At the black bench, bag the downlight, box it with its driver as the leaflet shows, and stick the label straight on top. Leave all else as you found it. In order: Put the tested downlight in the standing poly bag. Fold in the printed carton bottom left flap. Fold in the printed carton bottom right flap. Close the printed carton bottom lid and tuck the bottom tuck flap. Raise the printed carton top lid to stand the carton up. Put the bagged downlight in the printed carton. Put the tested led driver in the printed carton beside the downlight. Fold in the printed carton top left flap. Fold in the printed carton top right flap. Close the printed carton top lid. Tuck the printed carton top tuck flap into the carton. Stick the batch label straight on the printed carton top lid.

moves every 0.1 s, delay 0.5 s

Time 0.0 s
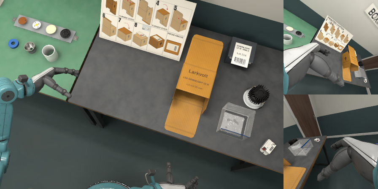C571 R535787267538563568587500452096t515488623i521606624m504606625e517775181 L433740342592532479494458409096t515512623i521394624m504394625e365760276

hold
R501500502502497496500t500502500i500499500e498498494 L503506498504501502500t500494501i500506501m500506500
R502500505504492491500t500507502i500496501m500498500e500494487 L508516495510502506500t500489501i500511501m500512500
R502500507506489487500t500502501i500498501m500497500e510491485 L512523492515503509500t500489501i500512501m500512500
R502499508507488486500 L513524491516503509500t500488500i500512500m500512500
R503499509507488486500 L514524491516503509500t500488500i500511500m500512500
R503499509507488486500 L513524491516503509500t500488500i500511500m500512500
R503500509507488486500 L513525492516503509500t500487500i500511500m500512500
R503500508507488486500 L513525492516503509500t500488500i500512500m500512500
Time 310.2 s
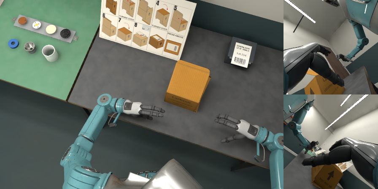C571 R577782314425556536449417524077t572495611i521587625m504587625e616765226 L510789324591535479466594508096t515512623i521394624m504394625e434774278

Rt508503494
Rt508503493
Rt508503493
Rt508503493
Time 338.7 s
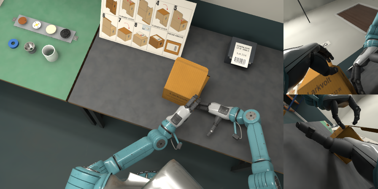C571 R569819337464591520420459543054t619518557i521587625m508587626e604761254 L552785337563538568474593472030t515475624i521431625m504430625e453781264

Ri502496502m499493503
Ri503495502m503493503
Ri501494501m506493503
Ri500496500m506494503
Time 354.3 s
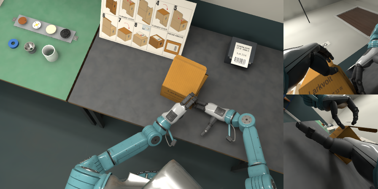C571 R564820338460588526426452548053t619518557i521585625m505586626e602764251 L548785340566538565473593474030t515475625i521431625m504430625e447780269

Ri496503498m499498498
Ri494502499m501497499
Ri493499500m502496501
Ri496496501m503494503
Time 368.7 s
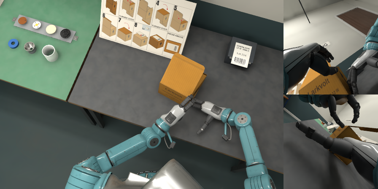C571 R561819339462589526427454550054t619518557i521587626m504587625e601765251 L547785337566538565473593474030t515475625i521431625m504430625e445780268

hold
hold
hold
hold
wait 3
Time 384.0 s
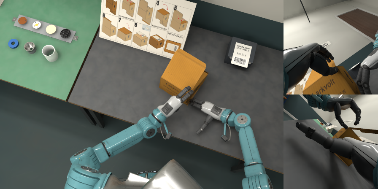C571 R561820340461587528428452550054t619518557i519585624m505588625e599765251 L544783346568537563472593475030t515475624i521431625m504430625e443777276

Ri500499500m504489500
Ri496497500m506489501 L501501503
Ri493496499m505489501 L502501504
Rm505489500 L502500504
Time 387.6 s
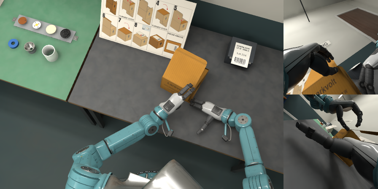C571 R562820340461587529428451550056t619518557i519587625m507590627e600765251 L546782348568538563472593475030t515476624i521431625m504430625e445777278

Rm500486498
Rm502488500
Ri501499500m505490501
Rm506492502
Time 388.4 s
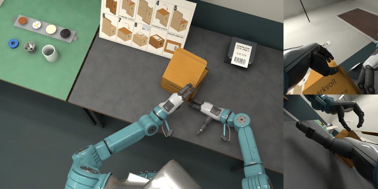C571 R560820339461588528427452549055t619518557i521587625m503588624e599765251 L546782348568537563472593475030t515476624i521431625m504430625e445777278

Ri498497499m496486498
Ri499500498m495487498
Ri500502498m495487498
Ri502503498m496487497
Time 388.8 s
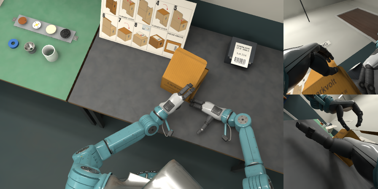C571 R561820340461587529428452550055t619518557i521587626m508590627e600765251 L546782348568538563472593475030t515476624i521431625m504430625e445777278

Ri504503500m498486498
Ri502501501m500486498
Ri500499502m502488500
Rm504489501
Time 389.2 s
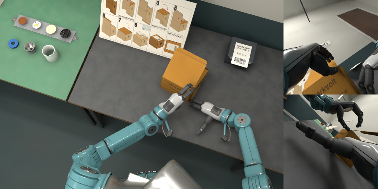C571 R560820339460587528428451549054t619518557i519586624m503588625e599765251 L546782348568537563472593475030t515476624i521431625m504430625e445777278

Rm506491501
Ri499498500m506491502
Ri499497500m505491502
Ri498496500m502491502
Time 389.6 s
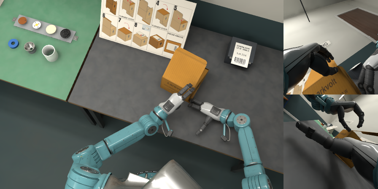C571 R560820339460588528427452549055t619518557i522588625m502588624e599765251 L546782348568537563472593475030t515476624i521431625m504430625e445777278

Ri499495500m499489501
Rm496487499
Rm495485498
Ri502499500m495485498
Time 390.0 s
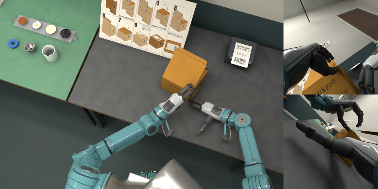C571 R561820340461588528428452550056t619518557i521588625m507590625e599765251 L546782348568538563472593475030t515476624i521431625m504430625e445777278

Ri503501500m496485498
Ri504503500m498486497
Ri504505500m500486498
Ri502505500m502486498
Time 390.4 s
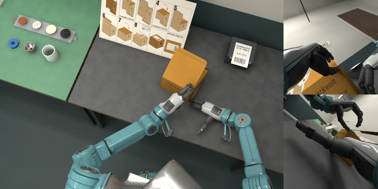C571 R561820340460587528428451549054t619518557i520585625m505588626e599765251 L546782348568537563472593475030t515476624i521431625m504430625e445777278

Ri499504500m504488499
Ri497500500m505489500
Ri497497500m505490501
Rm505491502
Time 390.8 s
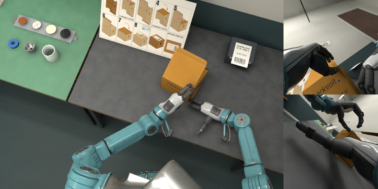C571 R560820339460587528427451549054t619518557i524587625m501587624e599765251 L546782348568537563472593475030t515476624i521431625m504430625e445777278

R501508496m503491502 L499501499
R499505496i499497500m500491502 L498501498
R499501496m497488500 L498502496
R501498496i500499500m495487498 L497502495
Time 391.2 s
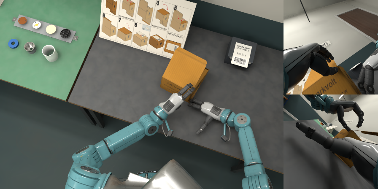C571 R561820340461588528428452549056t619518557i522590625m505589625e599765251 L546782348568538563472593475030t515476624i521431625m504430625e445777278

R506496495m495489498 L497502494
R511494494m495494497 L497502494
R516494492m497503498 L497502494
R519494490m501508500 L498502495
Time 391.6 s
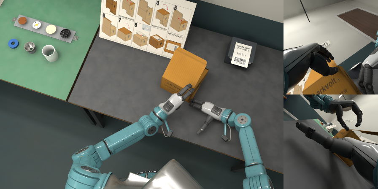C571 R561820339462588527428453550054t619518557i521586625m506588627e600765250 L546783348568538563472593475030t515476624i521431625m504430625e444777277

R520496489m503508501 L499501497
R521498490m504505501e514496490
R515499493
hold
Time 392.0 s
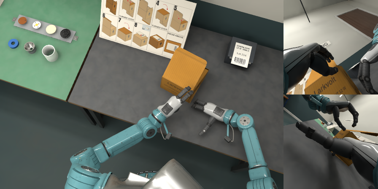C571 R565817337463589526427455550049t619518557i521586625m500578624e605765247 L544784345568538563472593475030t515476624i521431625m504430625e442777275

hold
hold
hold
hold
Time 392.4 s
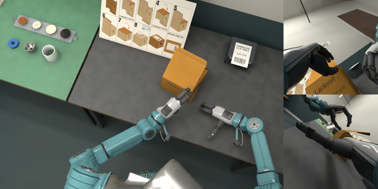C571 R573816333463589526427455551053t619518557i521586625m504586625e610764243 L544784344568538563472593475030t515476624i521431625m504430625e442777274

hold
L499499499
hold
hold
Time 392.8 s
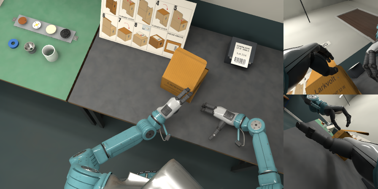C571 R573816333463589526427455550053t619518557i521586625m504586625e610764243 L544784344568538563472593475030t515476624i521431625m504430625e442777274

hold
hold
Ri500504501m500514500
Ri501515498m500515500
Ri501515497m500515499
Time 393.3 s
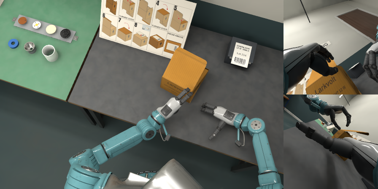C571 R573816333463589526427455550053t619518557i521586625m504586625e610764243 L544784344568538563472593475030t515476624i521431625m504430625e442777274

Ri501515497m500516498
Ri501515495m500516497
Ri501514495m500515497
Ri501513495m500511497
Rm500508498
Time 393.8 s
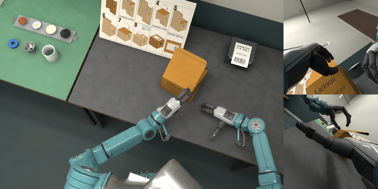C571 R573816333463589526427455550064t619518557i521595625m504599625e610764243 L544784344568538563472593475030t515476624i521431625m504430625e442777274

Ri500505498m500506499
Ri500505498m500505499
Rm500505499
Ri501505497m500505499
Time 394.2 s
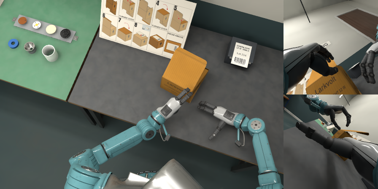C571 R573816333463589526427455550082t619518557i523613619m504616622e610764243 L544784344568538563472593475030t515476624i521431625m504430625e442777274

Rm500504499
Rm500503499
hold
Rm500501500
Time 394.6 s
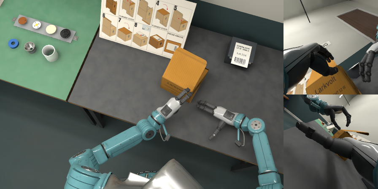C571 R573816333463589526427455550090t619518557i523622616m504624620e610764243 L544784344568538563472593475030t515476624i521431625m504430625e442777274

hold
hold
hold
hold
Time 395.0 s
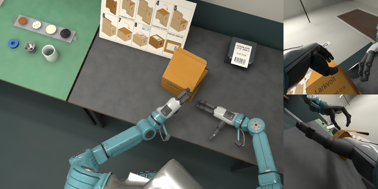C571 R573816333463589526427455550095t619518557i524625614m504630619e610764243 L544784344568538563472593475030t515476624i521431625m504430625e442777274

hold
hold
hold
hold
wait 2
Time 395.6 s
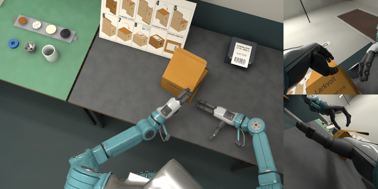C571 R573816333463589526427455550095t619518557i524625614m504630619e610764243 L544784344568538563472593475030t515476624i521431625m504430625e442777274

hold
hold
hold
hold
hold
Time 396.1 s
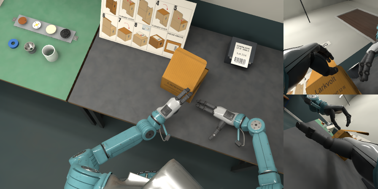C571 R573816333463589526427455550095t619518557i524625614m504630619e610764243 L544784344568538563472593475030t515476624i521431625m504430625e442777274

hold
hold
hold
hold
hold
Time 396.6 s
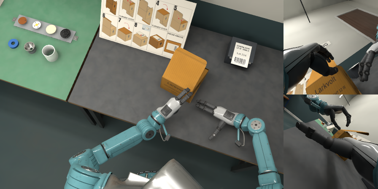C571 R573816333463589526427455550095t619518557i524625614m504630619e610764243 L544784344568538563472593475030t515476624i521431625m504430625e442777274

hold
hold
hold
hold
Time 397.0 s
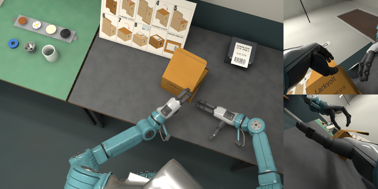C571 R573816333463589526427455550095t619518557i524625614m504630619e610764243 L544784344568538563472593475030t515476624i521431625m504430625e442777274

hold
hold
hold
hold
hold
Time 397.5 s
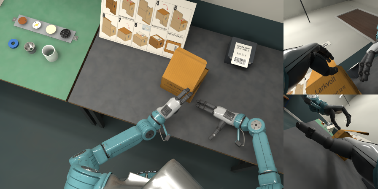C571 R573816333463589526427455550095t619518557i524625614m504630619e610764243 L544784344568538563472593475030t515476624i521431625m504430625e442777274

hold
hold
hold
hold
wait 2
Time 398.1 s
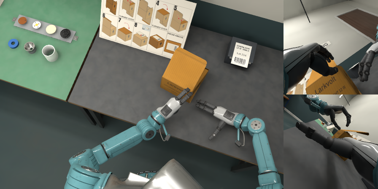C571 R573816333463589526427455550095t619518557i524625614m504630619e610764243 L544784344568538563472593475030t515476624i521431625m504430625e442777274

hold
hold
hold
hold
hold
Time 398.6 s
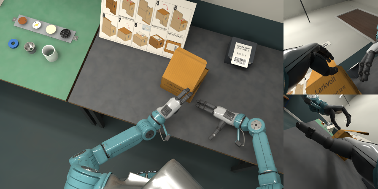C571 R573816333463589526427455550095t619518557i524625614m504630619e610764243 L544784344568538563472593475030t515476624i521431625m504430625e442777274

hold
hold
hold
hold
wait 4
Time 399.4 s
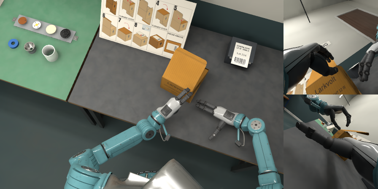C571 R573816333463589526427455550095t619518557i524625614m504630619e610764243 L544784344568538563472593475030t515476624i521431625m504430625e442777274

hold
hold
hold
hold
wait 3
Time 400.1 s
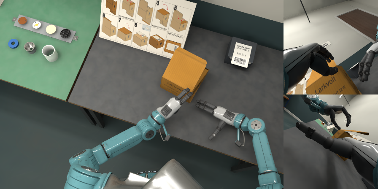C571 R573816333463589526427455550095t619518557i524625614m504630619e610764243 L544784344568538563472593475030t515476624i521431625m504430625e442777274

hold
hold
hold
hold
hold
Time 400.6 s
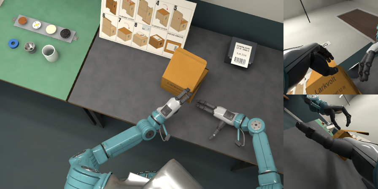C571 R573816333463589526427455550095t619518557i524625614m504630619e610764243 L544784344568538563472593475030t515476624i521431625m504430625e442777274

Rt499510496
Rt497518500
Rt494526505
Rt493523507
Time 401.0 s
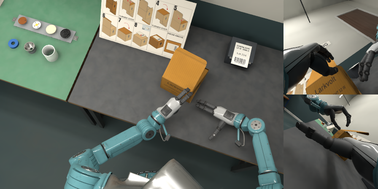C571 R573816333463589526427455550095t619518557i524625614m504630619e610764243 L544784344568538563472593475030t515476624i521431625m504430625e442777274

Rt491523506
Rt491520505
Rt494513503
hold
